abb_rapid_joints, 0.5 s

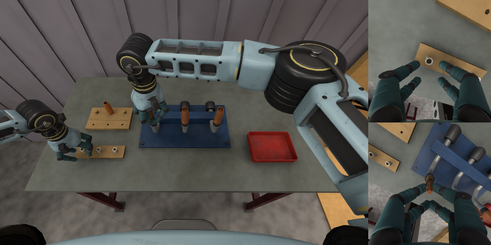R joints 90 -4 -95 73 -89 85 -46, 440 101 181, 0 0 -100, 54 -84 0, 5, tips 19 -10 129, 19 11 130, -19 5 128, -19 -5 128. L joints 73 81 -102 112 -105 65 -32, 378 372 50, 0 0 -100, 38 -92 0, 34, tips 19 25 131, 19 -25 131, -19 -25 131, -19 25 131. Torso joints 795. Base. Head 0 57. Camera 124 4 632, 55 0 -84, 0 -100 0
T_ROB_R: MoveAbsJ [89.6,-3.7,-95.1,73.2,-89.1,85.0,-45.6], vmax, fine, tool0;
T_ROB_R: g_MoveTo 4.8;
T_ROB_R: Set_thumb [18.7,-10.2,129.1];
T_ROB_R: Set_index [18.6,10.8,129.9];
T_ROB_R: Set_middle [-18.6,4.6,128.1];
T_ROB_R: Set_ring [-18.6,-4.6,128.1];
T_ROB_L: MoveAbsJ [73.4,80.8,-102.2,112.3,-104.6,64.8,-32.3], vmax, fine, tool0;
T_ROB_L: g_MoveTo 34.0;
T_ROB_L: Set_thumb [18.6,24.8,130.7];
T_ROB_L: Set_index [18.6,-25.4,130.9];
T_ROB_L: Set_middle [-18.6,-25.1,131.3];
T_ROB_L: Set_ring [-18.6,24.8,131.2];
Set_torso [795.2];
Set_base [0.0,0.0,0.0];
Set_head [0.2,56.7];

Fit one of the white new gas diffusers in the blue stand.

T_ROB_R: MoveAbsJ [89.2,-3.4,-94.5,69.1,-89.1,85.3,-125.0], vmax, fine, tool0;
T_ROB_R: g_MoveTo 0.0;
T_ROB_R: Set_thumb [18.7,15.5,113.0];
T_ROB_R: Set_index [18.6,-28.7,98.1];
T_ROB_R: Set_middle [-18.6,-30.2,99.1];
T_ROB_R: Set_ring [-18.6,29.2,99.1];
T_ROB_L: g_MoveTo 33.8;
T_ROB_L: Set_thumb [18.6,24.6,130.7];
T_ROB_L: Set_index [18.6,-25.7,130.8];
T_ROB_L: Set_middle [-18.6,-24.8,130.9];
T_ROB_L: Set_ring [-18.6,24.5,131.2];
Set_base [0.0,0.1,0.0];
